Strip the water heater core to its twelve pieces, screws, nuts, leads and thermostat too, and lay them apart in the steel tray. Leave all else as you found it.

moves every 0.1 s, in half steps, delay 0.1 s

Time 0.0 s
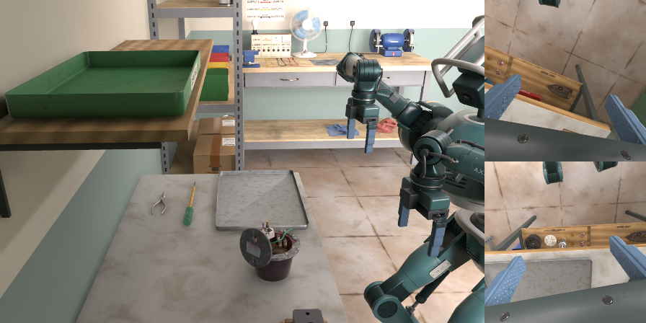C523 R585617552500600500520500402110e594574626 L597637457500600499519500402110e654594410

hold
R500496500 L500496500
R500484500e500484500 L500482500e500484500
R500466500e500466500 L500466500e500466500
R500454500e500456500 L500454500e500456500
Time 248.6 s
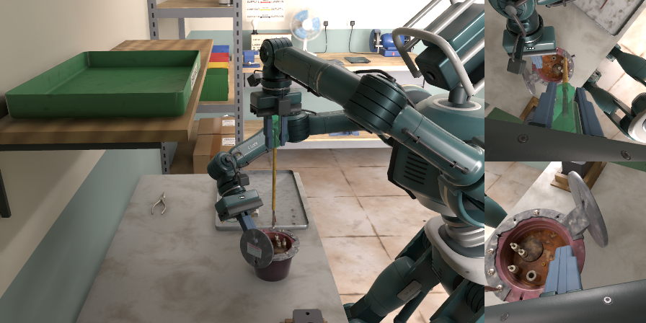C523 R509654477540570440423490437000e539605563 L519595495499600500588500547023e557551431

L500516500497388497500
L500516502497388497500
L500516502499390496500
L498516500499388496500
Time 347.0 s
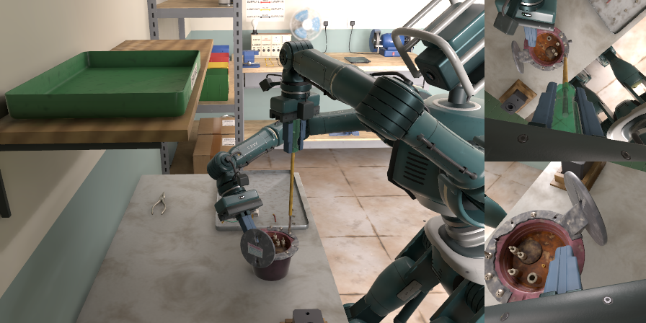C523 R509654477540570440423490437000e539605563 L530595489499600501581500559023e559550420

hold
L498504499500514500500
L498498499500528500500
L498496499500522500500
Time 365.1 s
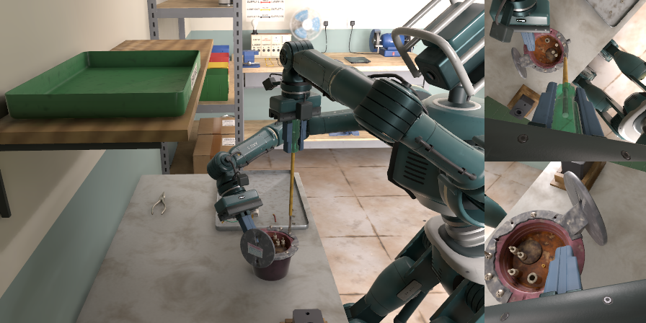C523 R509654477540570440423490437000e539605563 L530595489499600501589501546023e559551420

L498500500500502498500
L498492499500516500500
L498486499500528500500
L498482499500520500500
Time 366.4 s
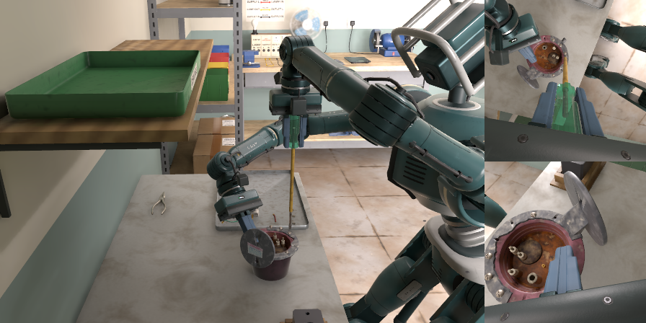C523 R508654477540570440423490437000e539605563 L529594489499600500600501500023e556554420

L498500500500606500500
L498502500500600500500
L498502500500562500500
hold
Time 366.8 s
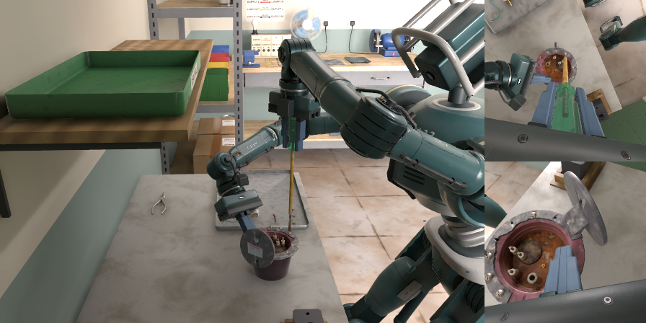C523 R508654477540570440423490437000e539605563 L529594489500600500570500429023e554559421

L498500500
hold
L498500500502500500500
L499502502
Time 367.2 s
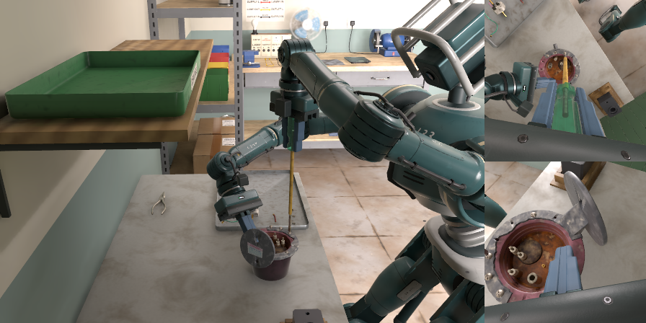C523 R508654477540570440423490437000e539605563 L529595489500600500564500423023e553560421

L499506502
L499506502
L498506500
L500508500
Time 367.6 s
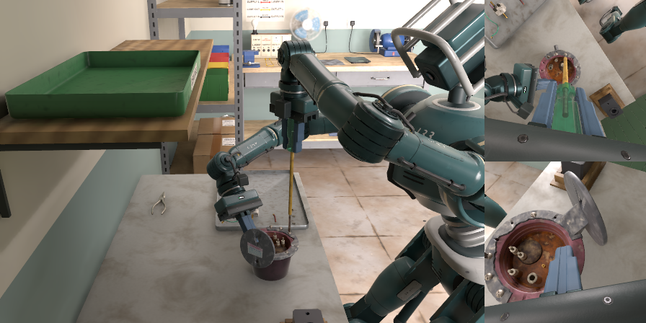C523 R508654477540570440423490437000e539605563 L529595489500600501564501423023e553560421

L500512500500498500500
L498512500500488500500
L498512500500476498500
L498514499500470498500
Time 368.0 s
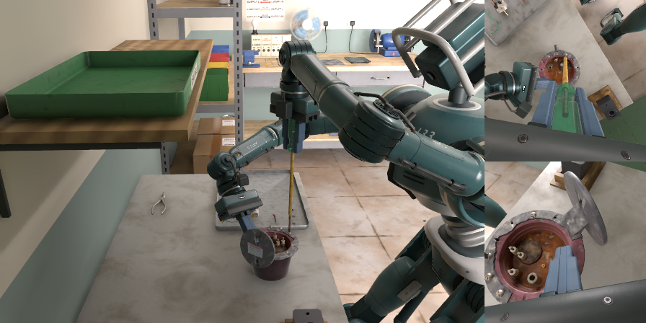C523 R509654477540570440423490437000e539605563 L529596489499600501568501427023e553560421

L498514499500472498500
L498514500500482498500
hold
hold
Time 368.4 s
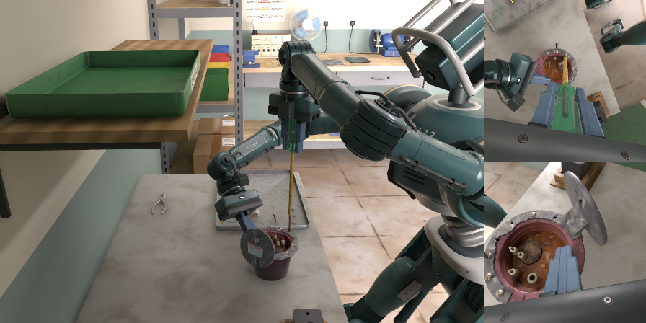C523 R509654477540570440423490437000e539605563 L529596490499600500579501439023e554559421

hold
L498504499500516500500
L498498499500530500500
L498496499500530500500
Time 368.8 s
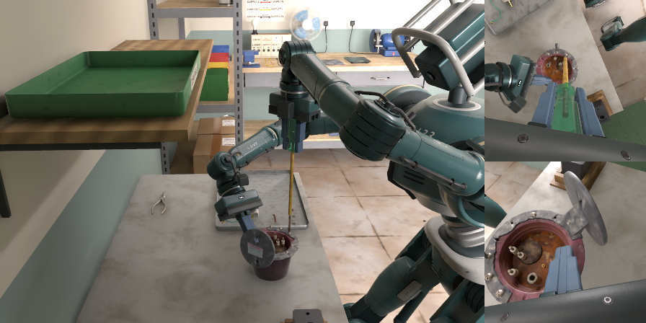C523 R508654477540570440423490437000e539605563 L529595490499600501574501433023e554559421

L498496500500524500500
L498498500500514500500
hold
hold
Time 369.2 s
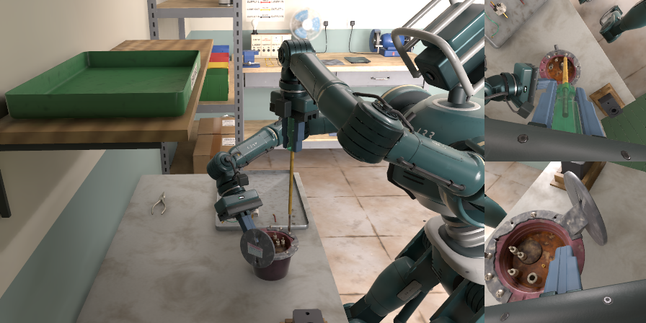C523 R508654477540570440423490437000e539605563 L529595489499600500563501423023e553560421

L498502500e504494499
hold
L500504498
L500504498
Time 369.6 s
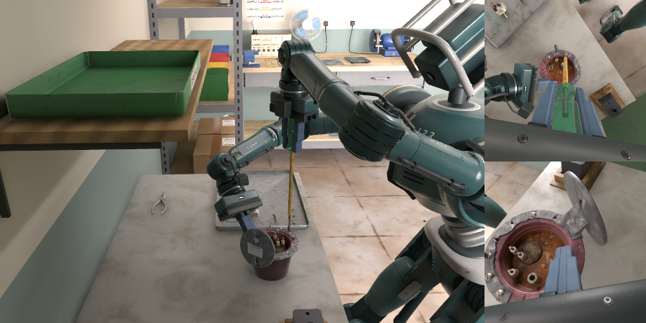C523 R508654477540570440423490437000e539605563 L529595490499600501564501423023e553560421

L500508500
L498512500500498498500
L498512500500488498500
L498512500500476498500
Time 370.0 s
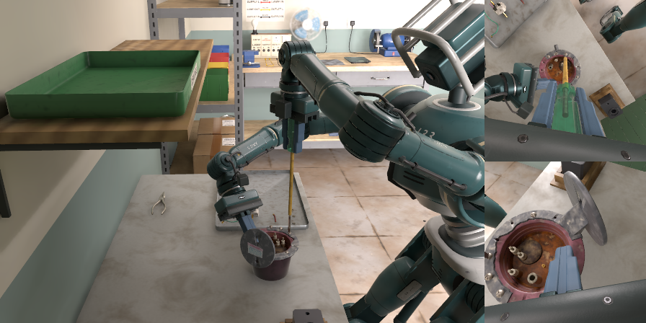C523 R509654477540570440423490437000e539605563 L529596489499600501565501424023e553560421

L500512500500472498500
L500512498500472498500
L498512499500482498500
hold
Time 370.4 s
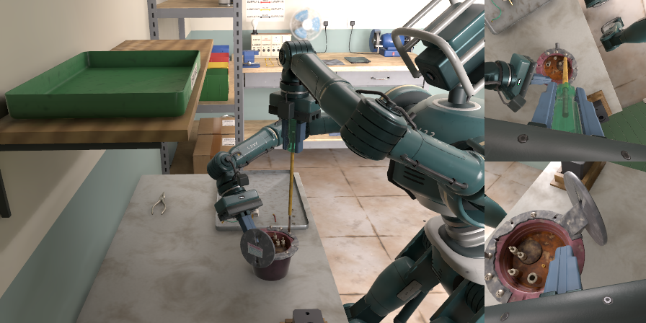C523 R509654477540570440423490437000e539605563 L529596489499600501578501438023e554559420

L498512500
hold
L498510500500502498500
L498504500500514498500
L498498500500528500500
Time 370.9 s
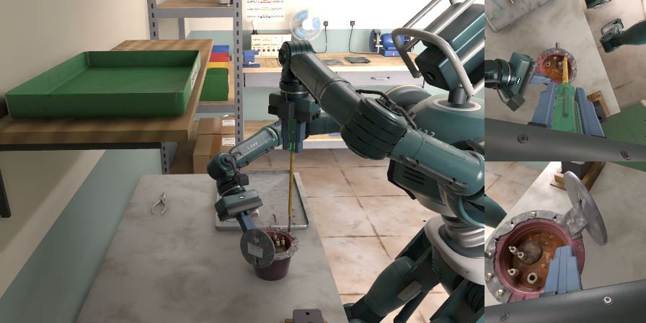C523 R509654477540570440423490437000e539605563 L529596489499600500579501438023e554559421

L500496500500530500500
L500496500500524500500
L498498500500514500500
hold
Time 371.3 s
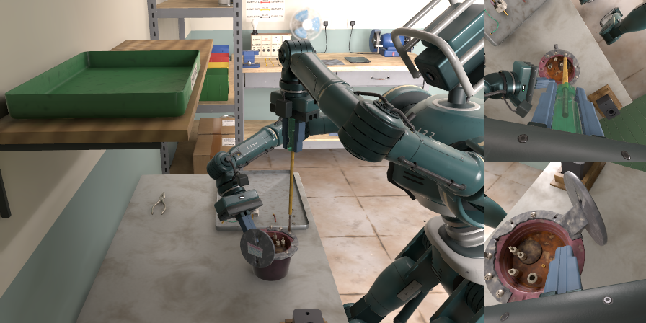C523 R508654477540570440423490437000e539605563 L529595489499600500565501424023e553560421

hold
L500502500
hold
L498504499
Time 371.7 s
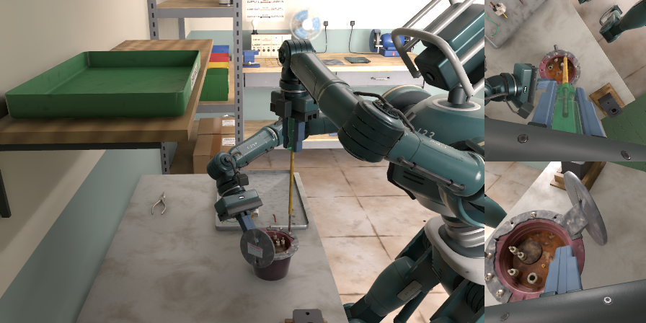C523 R508654477540570440423490437000e539605563 L529595490499600500563501423023e553560421

L498506499
L498510500
L500512500500498500500
L498512500500488498500
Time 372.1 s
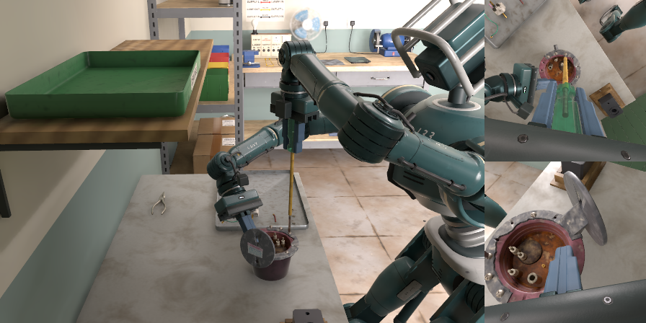C523 R509654477540570440423490437000e539605563 L529596489499600500564501423023e553560421

L498512500500476498500
L498512500500470498500
L498512499500472498500
L498512499501482498500
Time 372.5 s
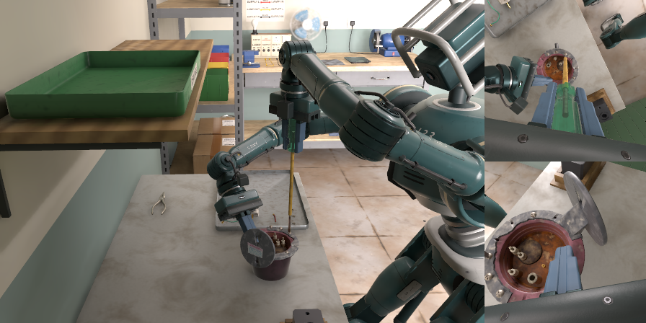C523 R509654477540570440423490437000e539605563 L529596489499600500577501436023e554559421

hold
hold
L500514500500454498500e505490497
L500514500500408498500e511480495
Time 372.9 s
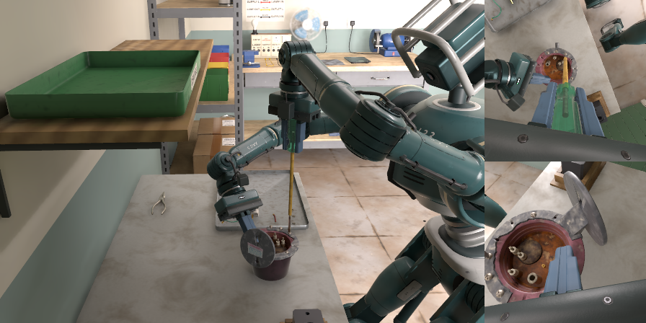C523 R509654477540570440423490437000e539605563 L529596489499600500581501442023e554559420

L500514500500394498500e512480497
L500516500500392498500e512482497
L500516500500392498500e512482499
L500516502500392498500e513480501
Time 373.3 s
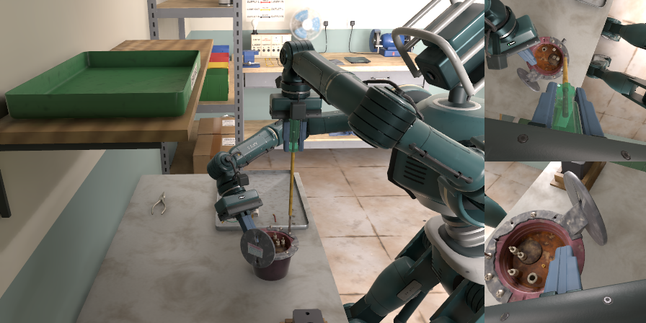C523 R509654477540570440423490437000e539605563 L530595489499600500599501517023e557554420

L499516502500392498500e513480503
L499516502501392498500e515480502
L498516500501392498500e516478504
L499516502501392498500e516478506
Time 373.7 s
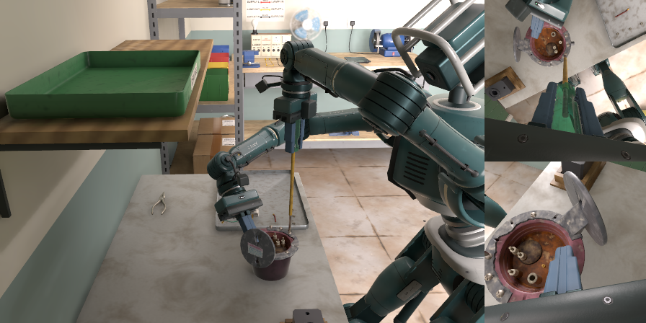C523 R509654477540570440423490437000e539605563 L530595489499600500557501582023e560548421

L499516502501392498500e516478508
L499516502501392498500e517478510
L497516503501392498500e517476512
L497516503501392498500
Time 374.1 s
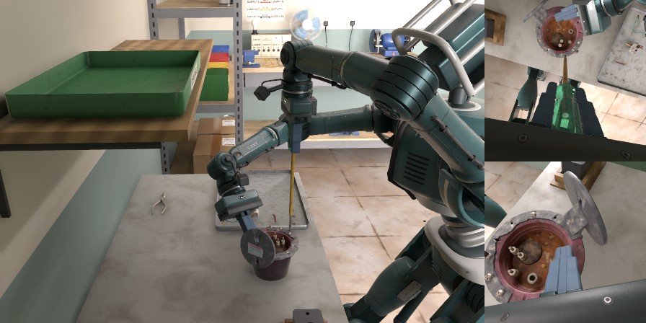C523 R509654477540570440423490437000e539606563 L530595490499600500480500598023e565543423

L497516503501392498500
L497516503500400498500
L497516503501436498500
hold
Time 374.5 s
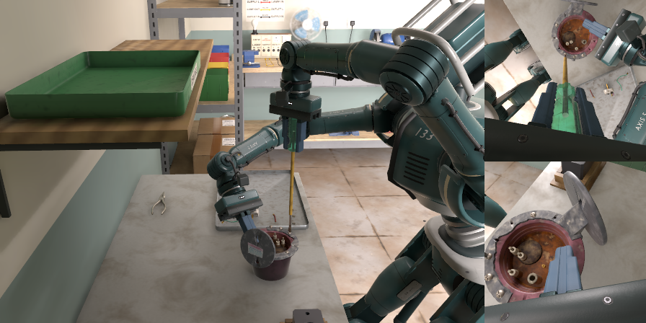C523 R509654477540570440423490437000e539605563 L530595490499600500419499559023e569537426

hold
hold
L498506500502542500500
L500498500502588500500
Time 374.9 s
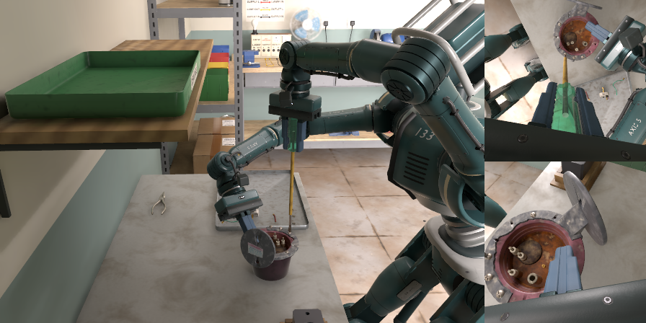C523 R509654477540570440423490437000e539605563 L530595490499600500419499559023e570537427

L500496500502602500500
L500496500500604500500e481522488
L500498498500604502500
L500498498500602502500
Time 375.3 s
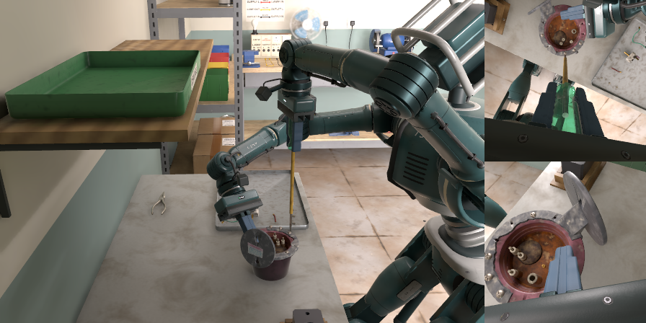C523 R509654477540570440423490437000e539605563 L530595490500600500484500599023e565542424

L498500499500602500500
L498500499500602500500e482524494
L498500499500602500500
L500500498500602500500
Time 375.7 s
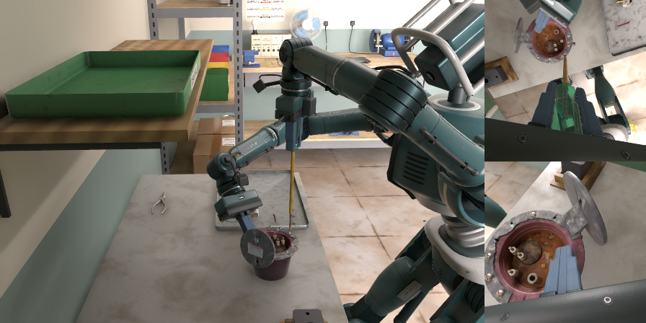C523 R509654477540570440423490437000e539605563 L530594489499600500559500581023e561547422

L498502499502602500500
L498502499502602500500e486522495
L498500499500602502500
L498500500500604502500
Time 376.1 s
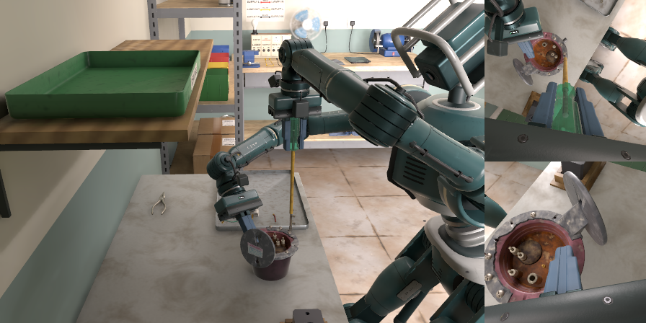C523 R508654477540570440423490437000e539605563 L530594489500600500599500516023e557553420

L498502500500604500500
L498502500500602500500e488520503
L498502500500602500500e498504500
L498502500500596500500e502498500
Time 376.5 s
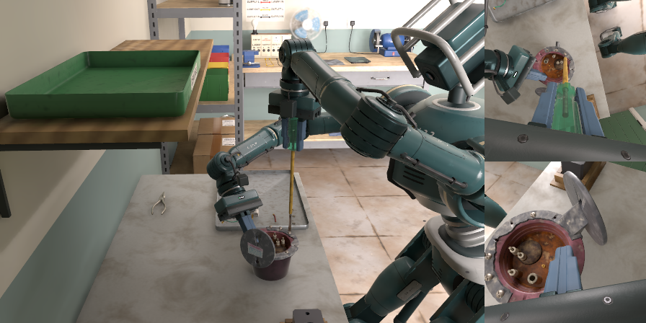C523 R509654477540570440423490437000e539605563 L529595489500600500575501434023e554558421

L498500500500558500500
L498500500500520500500
hold
hold
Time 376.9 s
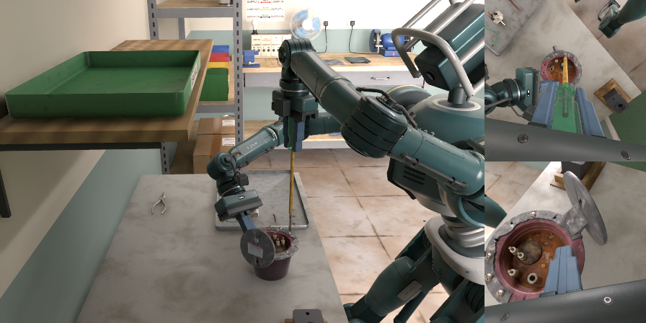C523 R508654477540570440423490437000e539605563 L529595489500600500555500416023e554558421

L498502500
hold
L498504500
L498506500
L498510499
L498512499500498500500
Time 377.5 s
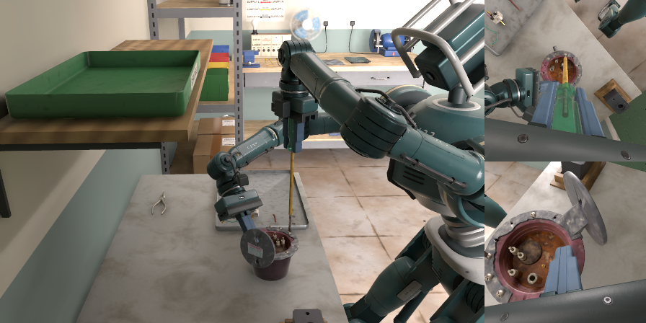C523 R509654477540570440423490437000e539605563 L529595490500600500555500416023e554558421

L498512500500488500500
L498512500500476500500
L498512500500472500500
L498512499500472500500
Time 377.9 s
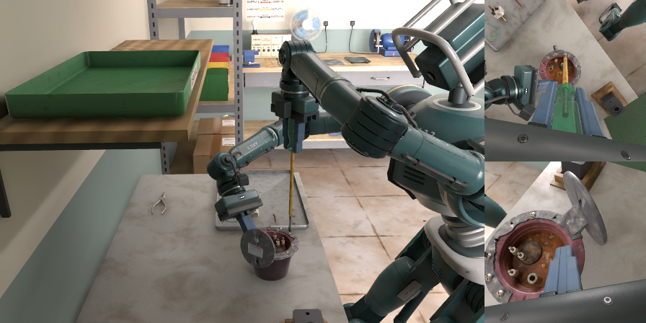C523 R509654477540570440423490437000e539605563 L529595489499600500564501423023e554558421

L498512499500482498500
hold
L498512500
hold
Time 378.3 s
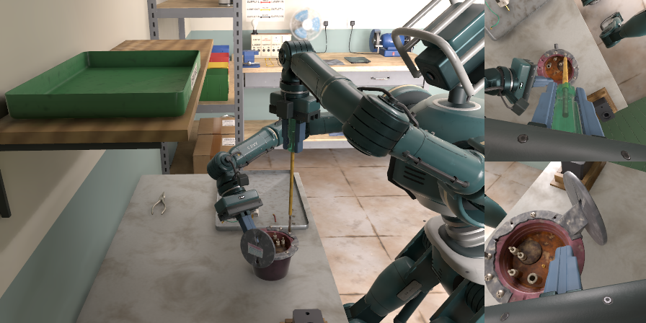C523 R509654477540570440423490437000e539605563 L529595489499600500572501430023e555557420

L498512500500492500500
L498514499500452498500
L500514498500412498500e511482495
L500514500500394498500e516476496
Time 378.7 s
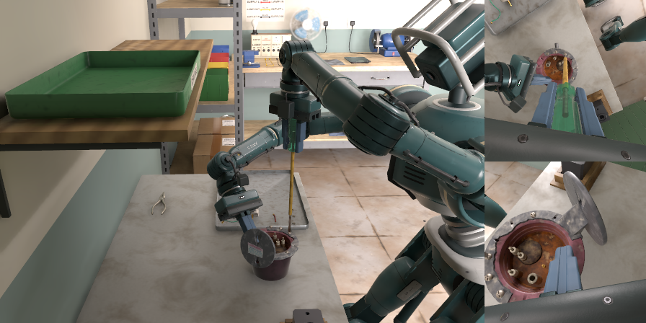C523 R509654477540570440423490437000e539605563 L529595489499600500581501442023e555557421

L500516500500388498500e515478500
L498516500500388498500e515478500
L498516500500388498500e515478502
L499516502500388498500e516478504
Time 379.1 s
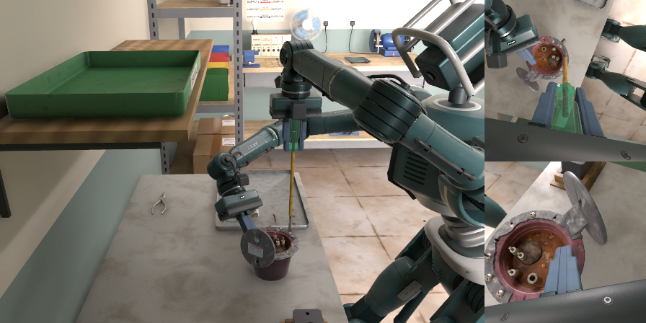C523 R509654477540570440423490437000e539605563 L530595489499600500598501519023e559551421

L499516502500388498500e516476506
L499516502500388498500e518476506
L499516502500390498500e518476508
L499516502500390498500e519476510
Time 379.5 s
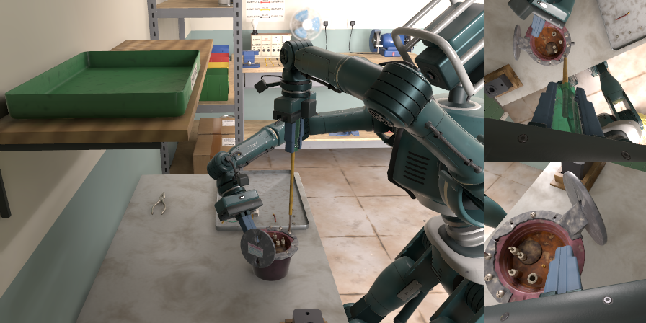C523 R509654477540570440423490437000e539605563 L530595490499600500543500590023e564543423

L498516500501388498500e521476511
L498516500501388498500e522476513
L499516502500388498500e521476517
L497516503500388498500e522476521
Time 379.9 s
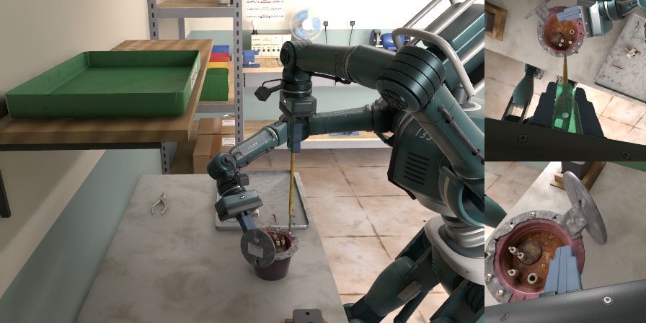C523 R509654477540570440423490437000e539606563 L530595490499600500472499596023e568539425

L496516501501396498500e521478519
L498516500501434498500
hold
hold
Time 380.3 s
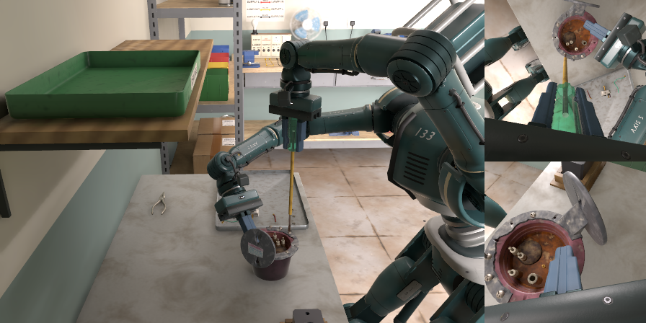C523 R509654477540570440423490437000e539605563 L530595490499600500418499557023e573534429

hold
L498506500501542498500
L498498500500586500500
L500496498502602500500
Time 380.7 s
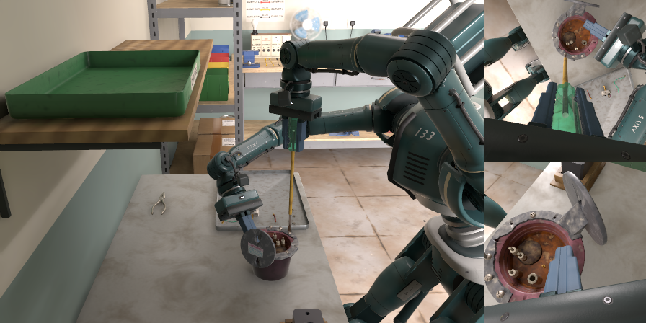C523 R509654477540570440423490437000e539605563 L530595490499600500431499573023e570536427

L500496498502604500500
L500498498500602500500e480522486
L500500500500602500500
L500500500500602502500
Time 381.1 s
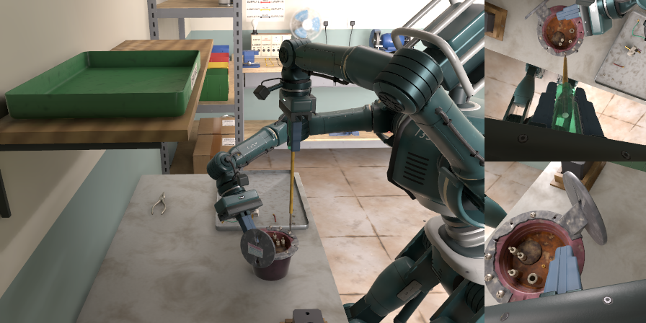C523 R509654477540570440423490437000e539605563 L530594490500600500493500600023e566540424

L498500499500604502500
L498500499500602500500e482524492
L498500499500602500500
L498500499502604500500
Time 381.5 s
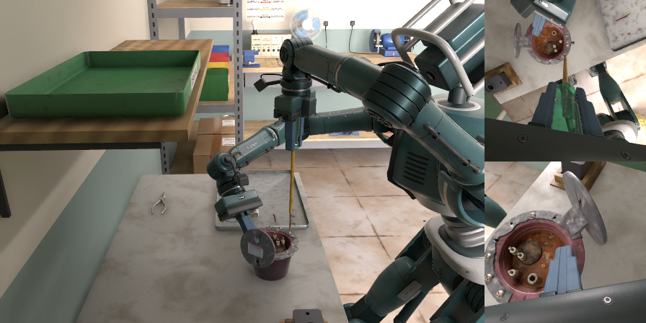C523 R509654477540570440423490437000e539605563 L530594490499600500566500575023e562546422

L498502499500604500500
L498502499500602500500e487520497
L498500500500602500500
L498498500500604502500
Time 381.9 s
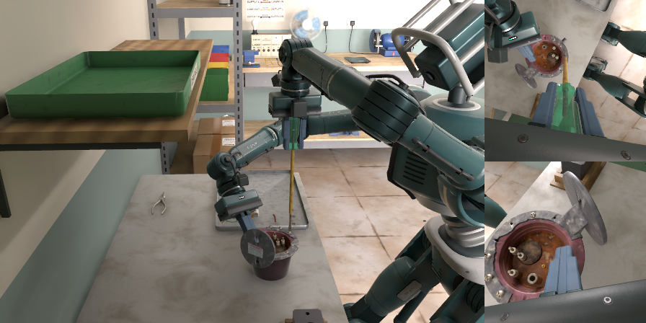C523 R509654477540570440423490437000e539605563 L529594489500600500600500506023e558552421

L498502500502604501500
L498502499500602500500
L496502499500594500500e490518502
L498502500500560500500
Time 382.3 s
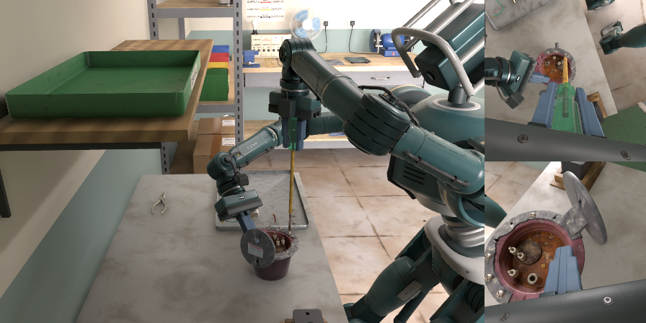C523 R509654477540570440423490437000e539605563 L529594489499600500575501434023e555557421

hold
hold
L498500500500500500500
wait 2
L498502500
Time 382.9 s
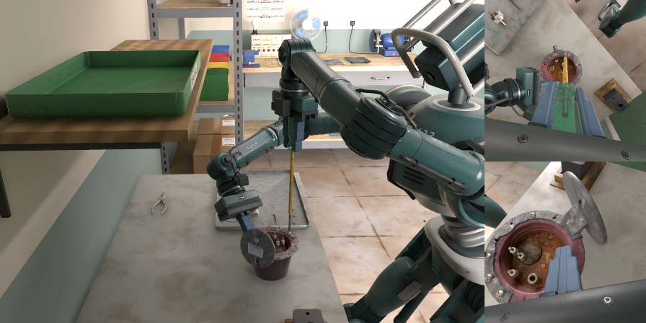C523 R509654477540570440423490437000e539606563 L529594489499600500555501416023e554559421

L499504502
hold
L498504500
L498508500
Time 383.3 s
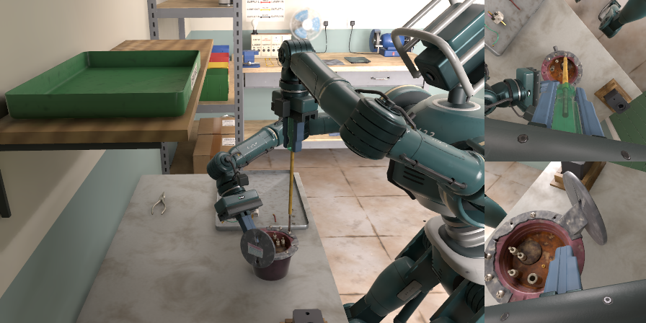C523 R509654477540570440423490437000e539606563 L529595490499600500555501416023e554559421

L498512499500498500500
L498512499500488500500
L498512499500476498500
L498512500500472498500
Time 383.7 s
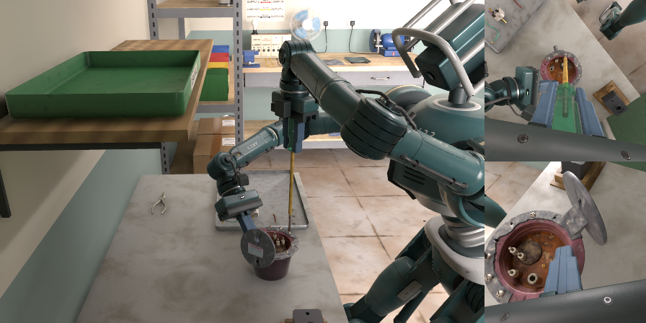C523 R509654477540570440423490437000e539605563 L529595490499600501562501422023e554559421

L498512500500472498500
L498512500500482498500
hold
hold
